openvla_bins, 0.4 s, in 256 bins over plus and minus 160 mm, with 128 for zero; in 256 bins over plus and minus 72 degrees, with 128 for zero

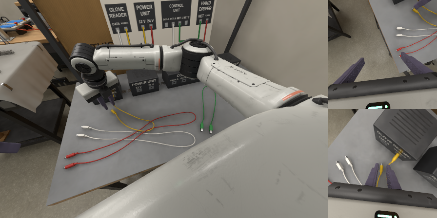R -263 -21 522, -20 44 88, 66 -60 45, 26. L -460 105 279, -1 39 92, 100 -5 4, 128. Base. Head -29 52. Camera 456, 0 -62 -79

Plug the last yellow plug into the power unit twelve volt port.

133 147 141 126 127 125 52 128 128 128 128 128 128 255 128 128 128 128 128
